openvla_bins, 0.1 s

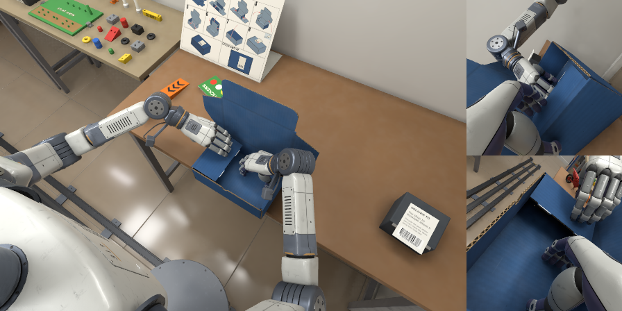R 73 75 868, 5 50 87, -81 -49 33, 67, tips 15 6 125, 21 88 125, 4 89 125, -12 90 121, -28 91 108. L -52 -24 865, 49 35 80, -72 -37 60, 59, tips 15 -10 125, 21 -86 126, 4 -81 126, -13 -82 122, -27 -81 109. Base. Camera 1588, -5 -50 -86

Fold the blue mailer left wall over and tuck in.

128 128 128 128 128 128 181 128 128 128 128 128 128 128 128 128 128 128 128 128 128 128 129 130 131 128 127 128 136 128 126 128 128 128 128 128 130 128 128 130 128 128 128 128 128 128 128
